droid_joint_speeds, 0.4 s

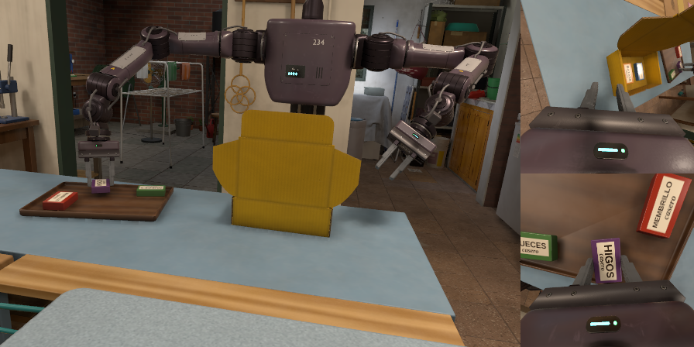R joints 93 77 -125 73 -47 17 -120, 469 -547 837, 22 14 -97, 53 -85 0, 49. L joints 74 89 -92 118 -36 12 -70, 462 253 959, 39 -57 -73, -27 -82 50, 33. Torso joints 755. Base. Camera 1494 118 1200, -95 -18 -26, -20 98 6

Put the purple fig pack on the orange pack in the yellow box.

[0.24, 0.21, 0.17, 0.48, -0.35, -0.31, 0.22, 0.58, 0.00, 0.00, 0.00, 0.00, 0.00, 0.00, 0.00, 0.70, 0.000, 0.000, 0.000, 0.000]
